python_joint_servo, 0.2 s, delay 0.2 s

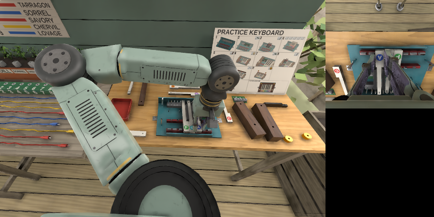R joints -48 108 75 138 68 86 89, 503 -131 55, 0 0 -100, 0 100 0, 22. Torso joints 574. Base. Camera 231 3 496, 62 2 -78, 4 -100 0
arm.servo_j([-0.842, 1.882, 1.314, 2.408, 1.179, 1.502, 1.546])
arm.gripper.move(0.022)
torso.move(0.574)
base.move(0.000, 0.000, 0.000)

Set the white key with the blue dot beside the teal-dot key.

arm.gripper.move(0.037)
